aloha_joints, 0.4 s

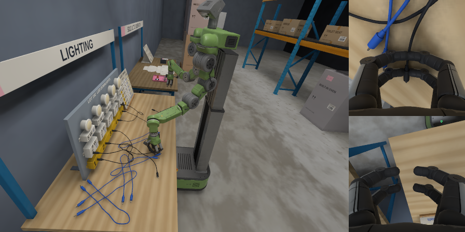R joints 57 -33 70 66 134 129 -3, 271 -484 919, 0 0 -100, 18 98 0, 22, tips 18 -19 131, 18 19 131, -18 19 131, -18 -20 131. L joints 33 -24 59 44 23 -97 135, 356 410 778, -8 8 -99, 73 -67 -11, 0, tips 19 5 129, 18 -4 129, -18 -11 129, -18 11 129. Torso joints 804. Base. Camera 312 1257 1636, -7 -84 -54, -99 1 10
[0.579, -0.411, 1.030, 0.766, 0.405, -1.696, 2.358, 0.00, 0.019, 0.005, 0.129, 0.018, -0.004, 0.129, -0.018, -0.011, 0.129, -0.018, 0.011, 0.129, 0.987, -0.573, 1.221, 1.151, 2.331, 2.259, -0.050, 0.18, 0.018, -0.019, 0.131, 0.018, 0.019, 0.131, -0.018, 0.019, 0.131, -0.018, -0.020, 0.131, 0.804, 0.000, 0.000, 0.000]

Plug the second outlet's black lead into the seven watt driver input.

[0.579, -0.455, 1.092, 0.795, 0.432, -1.757, 2.379, 0.00, 0.019, -0.007, 0.120, 0.018, 0.015, 0.115, -0.018, 0.010, 0.115, -0.018, -0.010, 0.115, 0.987, -0.574, 1.221, 1.151, 2.331, 2.259, -0.050, 0.18, 0.018, -0.020, 0.131, 0.018, 0.019, 0.131, -0.018, 0.020, 0.131, -0.018, -0.019, 0.131, 0.804, 0.000, 0.000, 0.000]
